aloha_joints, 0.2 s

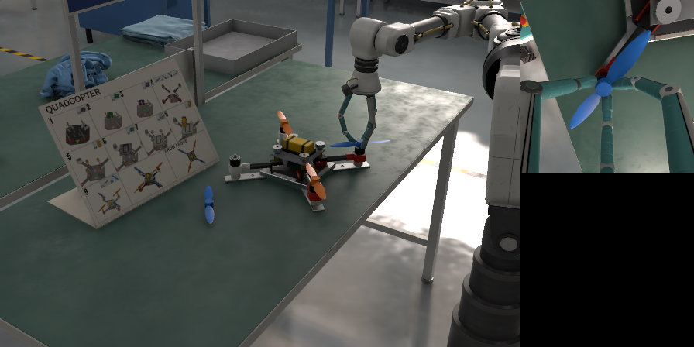R joints 85 78 -83 143 87 -90 115, 398 -298 77, 0 1 -100, 64 -77 0, 20, tips 0 -22 199, 11 7 199, -12 6 200. Torso joints 296. Base. Camera 74 1193 817, 33 -81 -49, -93 -38 0
[1.485, 1.367, -1.445, 2.494, 1.516, -1.571, 2.004, 0.11, 0.000, -0.022, 0.199, 0.011, 0.007, 0.199, -0.012, 0.006, 0.200, 0.296, 0.000, 0.000, 0.000]

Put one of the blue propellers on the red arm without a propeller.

[1.484, 1.367, -1.446, 2.494, 1.515, -1.570, 2.004, 0.20, 0.000, -0.028, 0.199, 0.022, 0.013, 0.199, -0.021, 0.011, 0.200, 0.296, 0.000, 0.000, 0.000]
